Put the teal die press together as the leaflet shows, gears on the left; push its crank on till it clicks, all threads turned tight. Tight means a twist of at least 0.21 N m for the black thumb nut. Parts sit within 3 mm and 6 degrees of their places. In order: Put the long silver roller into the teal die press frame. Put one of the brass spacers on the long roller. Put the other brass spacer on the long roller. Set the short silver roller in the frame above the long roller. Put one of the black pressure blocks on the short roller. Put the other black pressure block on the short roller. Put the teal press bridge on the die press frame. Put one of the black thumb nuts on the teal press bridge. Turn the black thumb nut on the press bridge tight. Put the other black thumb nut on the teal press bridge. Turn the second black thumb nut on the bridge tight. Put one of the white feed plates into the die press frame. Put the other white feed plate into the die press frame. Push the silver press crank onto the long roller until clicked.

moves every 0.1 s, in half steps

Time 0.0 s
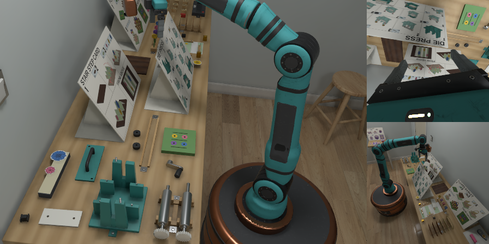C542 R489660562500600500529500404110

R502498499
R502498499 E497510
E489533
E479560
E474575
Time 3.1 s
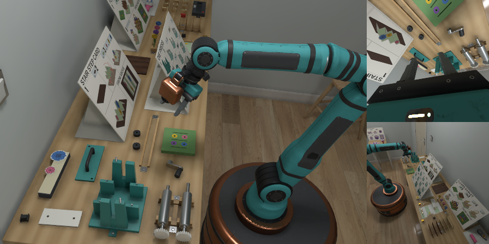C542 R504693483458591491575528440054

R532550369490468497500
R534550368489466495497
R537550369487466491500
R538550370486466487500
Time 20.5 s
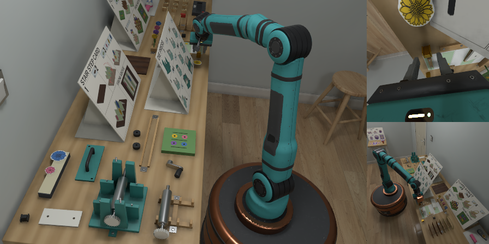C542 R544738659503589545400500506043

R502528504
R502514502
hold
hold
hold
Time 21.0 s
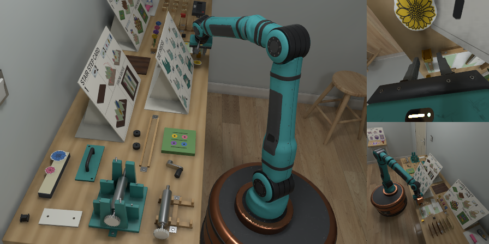C542 R544741660503589545400500506043

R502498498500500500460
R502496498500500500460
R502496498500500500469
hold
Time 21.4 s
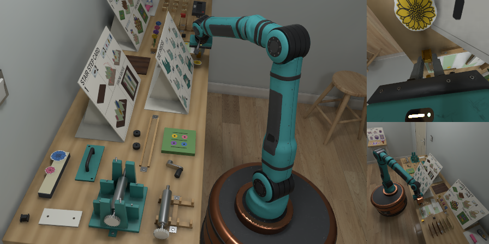C542 R544741660503589545400500506022

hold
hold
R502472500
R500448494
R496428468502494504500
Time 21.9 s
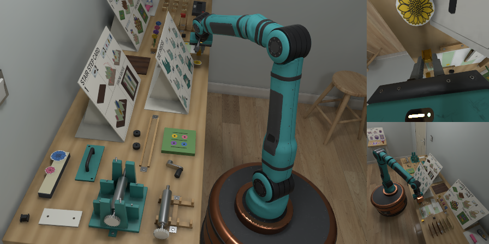C542 R543736659503589545400500506022

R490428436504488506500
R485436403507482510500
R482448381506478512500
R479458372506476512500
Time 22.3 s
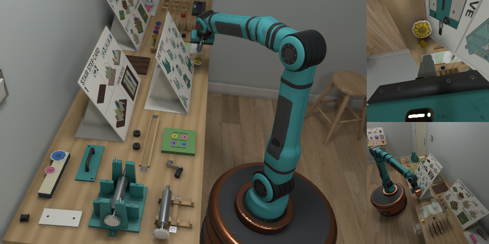C542 R540726643494587548400495496000

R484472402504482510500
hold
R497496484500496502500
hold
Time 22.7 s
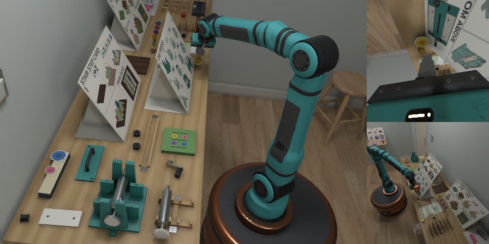C542 R539724634488586549401492489000

R502496498
R502496498
R502498502494500499500
R503498510486498498500
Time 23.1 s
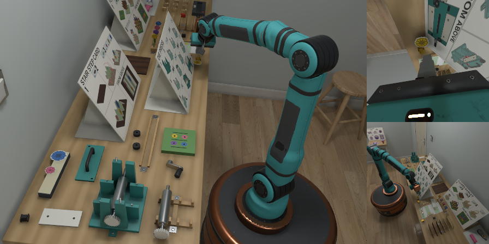C542 R539724634488587548401492489000

R504498521476498495500
R505498527466496494510
R504496533460496494506
R506496533457496493508
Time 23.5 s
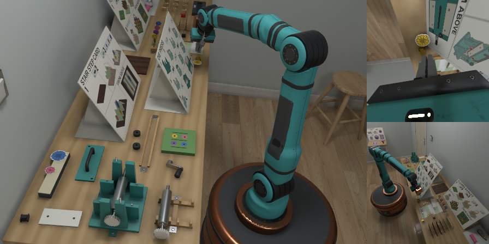C542 R539724639490595530401493489005

R506496533457496491500
R506496533457496491504
R506494533457496491500
R506494533455498491505
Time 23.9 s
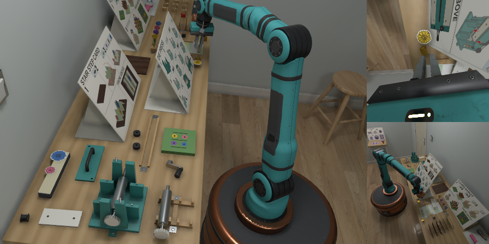C542 R540723645495600505401496488018

R508492533455498490500
R506492533455496490504
R506492533457496491500
R508492535457496490505
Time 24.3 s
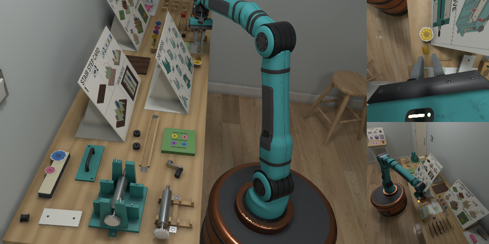C542 R540722651501598479401498487027

R508498531459496491500
R508510527461496491509
R506526515469498494500
R505538505481500495500
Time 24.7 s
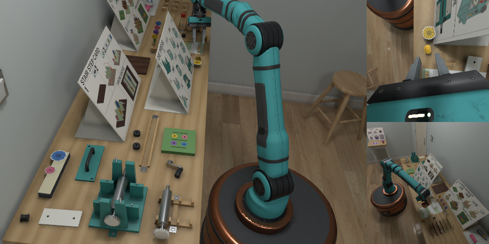C542 R541725655506591459401500485036

R505536497
hold
hold
R502500498
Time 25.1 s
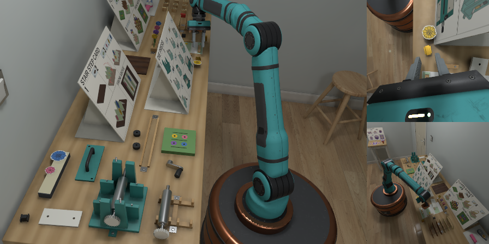C542 R541729655507590457401500485036

hold
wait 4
R503522494500498500500
R504546488
R504562484
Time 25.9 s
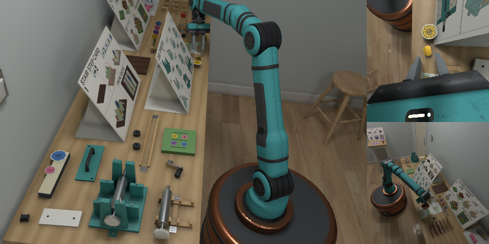C542 R542734654507590457401500485036

R504562484
R506554487
R504546490
R503530492
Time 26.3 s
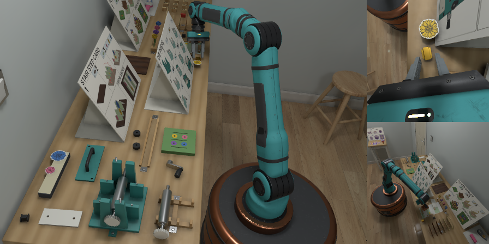C542 R542743652507590457401500485036

hold
hold
hold
hold
R502496500500500500464
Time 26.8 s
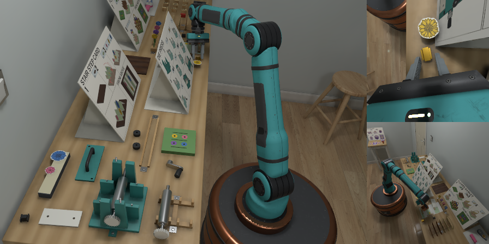C542 R542744651507590457401500485036

hold
hold
R502498498
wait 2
R507476507
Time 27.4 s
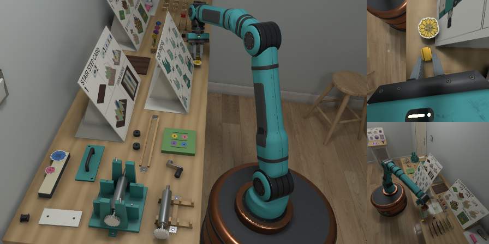C542 R542744651507590457401500485022

R514452514
R526430504506498503500
R537422483512494504500
R539428443521490507500
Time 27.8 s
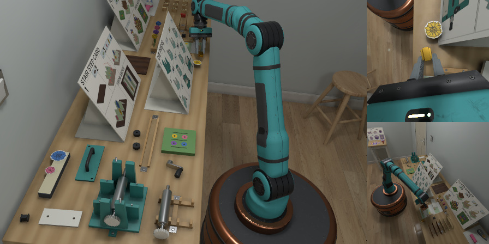C542 R545736652507591459401500483022

R535440411527488507500
R520454388529484507500
R505464376527484508500
R489470375525482508500
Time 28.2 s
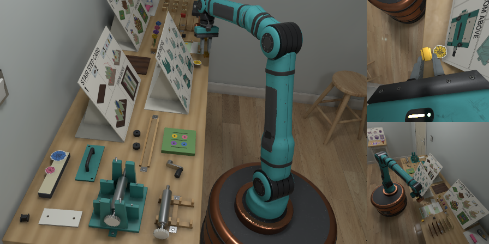C542 R549727636505597475403499475022

R479474371523482508500
R474476372521480508500
R469476371520480509500
R466478372520480509500
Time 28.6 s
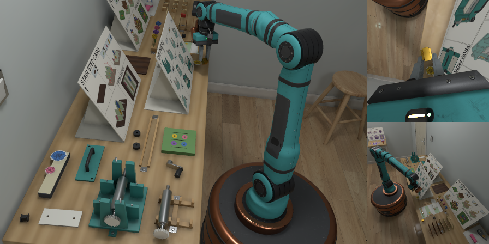C542 R545723614504599488407499464022

R466478371520482510500
R465478372518482510500
R464478372517482510500
R463478371517482511500
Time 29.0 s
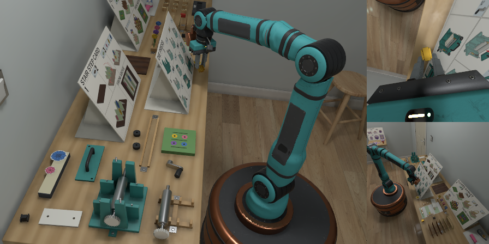C542 R538720592499600500411499454022

R463478371517480511500
R463478372517480511500
R463478371516480512500
R461478371516482512500
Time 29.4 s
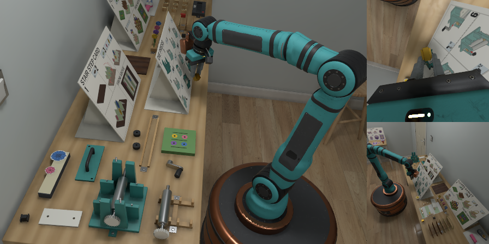C542 R532717571493599510417500444022

R462478370515482513500
R462478372517482514500
R463478369515480514500
R461476369513480516500
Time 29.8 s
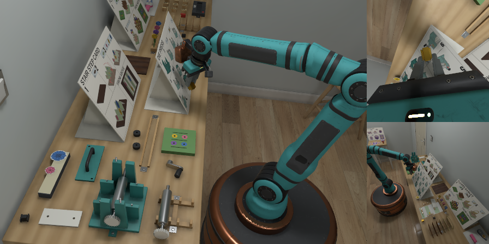C542 R525714549484597519424501435022

R460476368513480516500
R459476369512480516500
R459478369513480515500
R460478368513480516500
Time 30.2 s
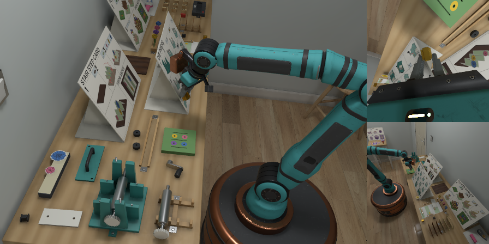C542 R518710526474593525432501427022

R458478370512480516500
R459476368510480518500
R458478368510480518500
R455478368509480518500
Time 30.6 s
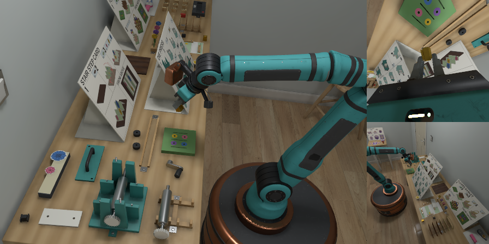C542 R511707504462588529441501420022

R454480367510480517500
R452480368511480519500
R450480368510480520500
R447480368508480521500
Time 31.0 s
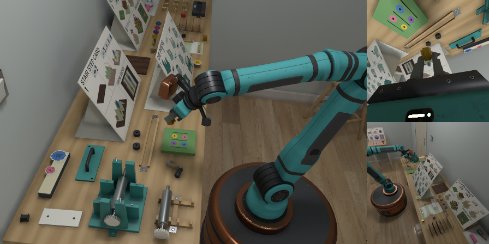C542 R503704482450581530450501413022

R448482369508480521500
R445482368509480520500
R443484369508480521500
R441482369507480521500
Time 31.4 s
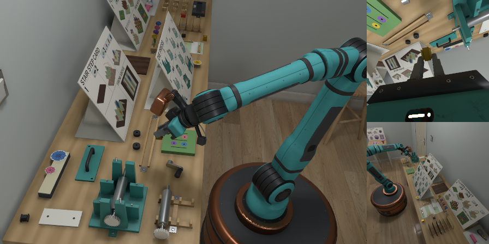C542 R494701460437573528460501408022

R439484369507480521500
R439484369506480521500
R437484370506480523500
R439486368506480523500
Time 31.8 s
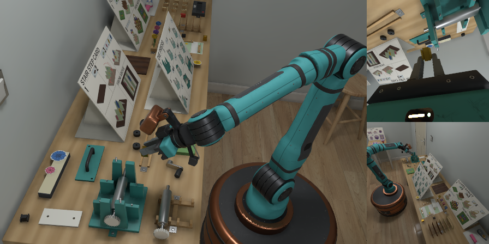C542 R484699438426563523471501404022

R437486369505480524500
R439486367504480524500
R438488371504480524500
R441494378503480524500
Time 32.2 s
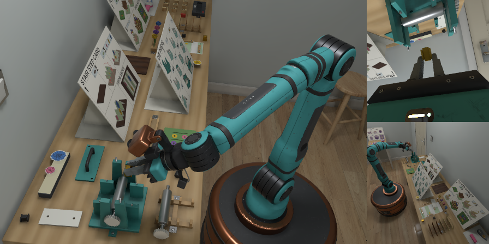C542 R474697416416552516482501402022

R447508390502482520500
R463526421500488514500
R478538456
R492530485
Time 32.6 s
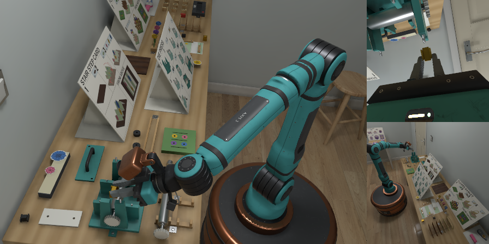C542 R467701401411544510489500401022

R498516496500498502500
hold
R500498502
hold
hold
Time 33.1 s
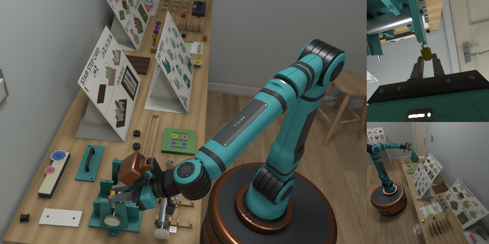C542 R466703400410544509490500400022

hold
hold
R500496504
hold
hold
R500498504
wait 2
R502496502
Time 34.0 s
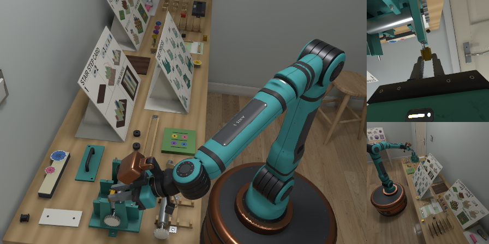C542 R466703401410544509490500400022

hold
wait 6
R500504504500500504500
R498508504
R498514504498500504500
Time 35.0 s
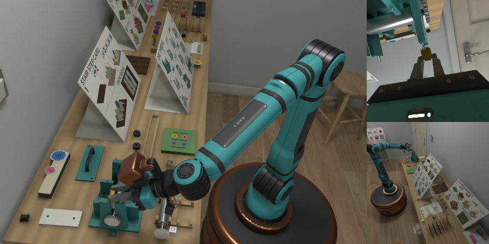C542 R466704401410543509490500400022

R498516504
R500518504500502502500
R500520502
R500526500
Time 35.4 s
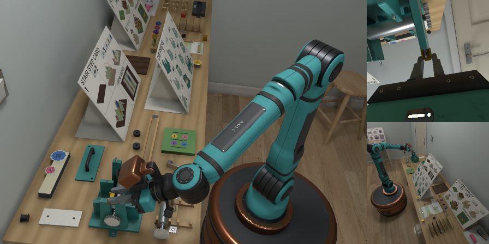C542 R466707401410541510490500401022

R502532502
R502540502
R502546502
R500548502
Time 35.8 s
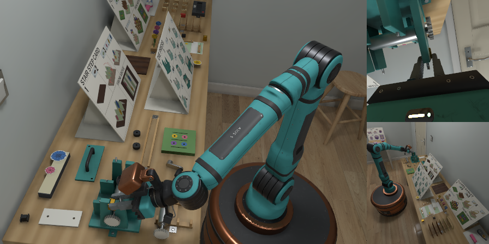C542 R465715401409541510490500401022

R502546502
R502538502
R502528502
R502516502
